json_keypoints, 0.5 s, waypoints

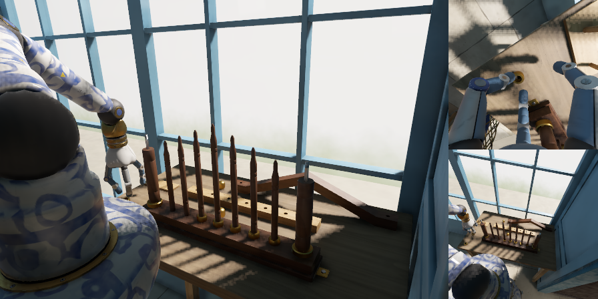R 440 329 44, 4 0 -100, 50 -87 2, 58, tips 0 -25 147, 55 32 147, -20 12 147. Base. Camera -115 -400 473, 79 51 -34, 53 -85 -4
{"arm": {"points": [435.6, 329.1, 163.4, 420.2, 362.5, 42.7, 459.4, 294.6, 44.4], "thumb": [0.0, -24.8, 146.8], "index": [54.7, 31.8, 147.0], "middle": [-20.2, 12.0, 146.8]}, "base": [0.0, 0.0, 0.000]}

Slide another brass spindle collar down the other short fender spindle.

{"arm": {"points": [436.6, 329.7, 145.5, 420.8, 363.8, 24.7, 460.9, 294.5, 26.5], "thumb": [0.0, -30.8, 146.8], "index": [43.6, 24.7, 147.0], "middle": [-26.2, 15.0, 146.8]}, "base": [0.1, 0.0, 0.000]}
